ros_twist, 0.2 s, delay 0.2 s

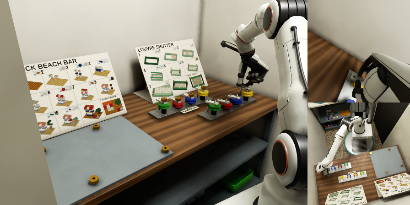R 646 -451 896, 3 10 -99, 9 -99 -10, 6, tips 25 47 154, 26 84 157, 9 64 89, -14 61 79, -31 59 72. Base. Camera -155 471 1330, 81 -41 -41, -45 -89 -1

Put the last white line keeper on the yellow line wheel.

twist: {linear: {x: 0.000, y: 0.001, z: -0.012}, angular: {x: 0.00, y: 0.00, z: 0.00}}
gripper: {position: 0.000}
thumb: {thumb_x: 0.000, thumb_y: 0.000, thumb_z: 0.000}
index: {index_x: 0.000, index_y: 0.000, index_z: 0.000}
middle: {middle_x: 0.000, middle_y: 0.000, middle_z: 0.000}
ring: {ring_x: 0.000, ring_y: 0.000, ring_z: 0.000}
little: {little_x: 0.000, little_y: 0.000, little_z: 0.000}
cmd_vel: {linear: {x: 0.000, y: 0.000}, angular: {z: 0.00}}
